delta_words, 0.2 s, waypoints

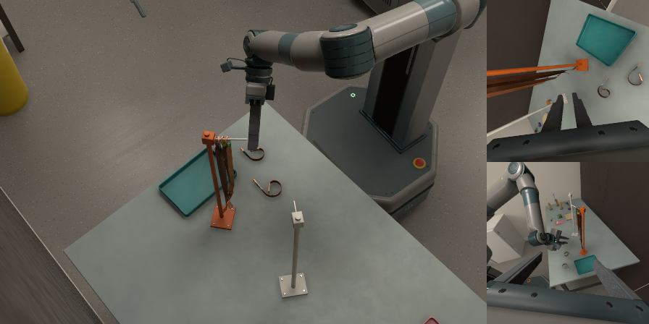R -241 1170 1125, 46 61 -65, -89 27 -38, 128. L -40 1436 861, -10 72 -69, 7 70 72, 23. Camera 2474, -4 87 49, 100 5 0

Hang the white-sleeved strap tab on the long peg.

R near 1 tipaway 0 L right 3 down 36 tipaway 4 cw 5 tipright 11
